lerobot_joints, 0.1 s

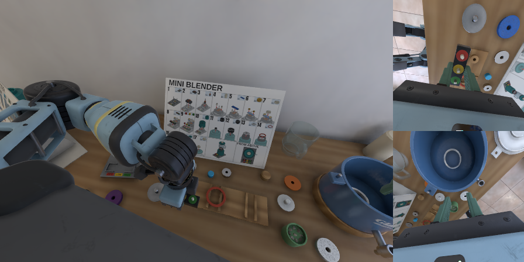R joints 124 65 -90 112 -86 93 77, 463 -336 215, 0 1 -100, -50 -87 -1, 38. L joints 106 39 -95 136 -105 88 14, 323 127 102, -1 -1 -100, 100 9 -1, 27. Torso joints 393. Base. Head 22 48. Camera 193 29 555, 62 25 -74, 37 -93 0
{"right_j1.pos": 123.6, "right_j2.pos": 65.4, "right_j3.pos": -90.1, "right_j4.pos": 112.4, "right_j5.pos": -85.8, "right_j6.pos": 93.3, "right_j7.pos": 77.3, "right_grip.pos": 34, "left_j1.pos": 106.5, "left_j2.pos": 38.7, "left_j3.pos": -94.7, "left_j4.pos": 136.3, "left_j5.pos": -104.5, "left_j6.pos": 87.8, "left_j7.pos": 13.5, "left_grip.pos": 25, "t1.pos": 392.8, "forward.pos": 0.0, "left.pos": 0.0, "turn_left.pos": 0.0, "pan.pos": 22.0, "tilt.pos": 47.9}

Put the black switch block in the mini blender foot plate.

{"right_j1.pos": 123.7, "right_j2.pos": 65.4, "right_j3.pos": -90.1, "right_j4.pos": 112.4, "right_j5.pos": -85.8, "right_j6.pos": 93.3, "right_j7.pos": 77.3, "right_grip.pos": 34, "left_j1.pos": 107.7, "left_j2.pos": 47.8, "left_j3.pos": -93.0, "left_j4.pos": 134.5, "left_j5.pos": -102.1, "left_j6.pos": 86.8, "left_j7.pos": 5.0, "left_grip.pos": 21, "t1.pos": 392.8, "forward.pos": 0.0, "left.pos": 0.1, "turn_left.pos": 0.0, "pan.pos": 22.0, "tilt.pos": 47.9}
